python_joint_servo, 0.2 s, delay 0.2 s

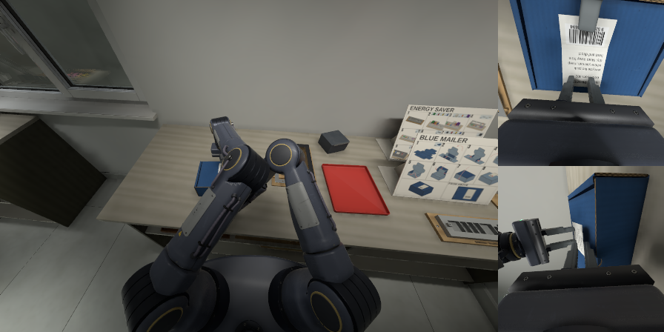R joints -24 77 34 106 -135 97 44, 479 108 902, 94 -6 -33, -34 0 -94, 12. L joints -45 77 -76 72 -126 -73 161, 577 109 898, 0 0 -100, 0 100 0, 26. Torso joints 506. Base. Head 0 50. Camera 50 0 1516, 64 0 -77, 0 -100 0
right.servo_j([-0.414, 1.346, 0.595, 1.850, -2.359, 1.685, 0.772])
right.gripper.move(0.012)
left.servo_j([-0.786, 1.338, -1.320, 1.250, -2.207, -1.280, 2.810])
left.gripper.move(0.026)
torso.move(0.506)
base.move(0.000, 0.000, 0.000)
head.move(0.000, 0.874)

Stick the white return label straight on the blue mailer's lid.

right.servo_j([-0.417, 1.354, 0.650, 1.901, -2.341, 1.763, 0.771])
left.servo_j([-0.782, 1.345, -1.316, 1.250, -2.203, -1.275, 2.816])
head.move(0.001, 0.874)
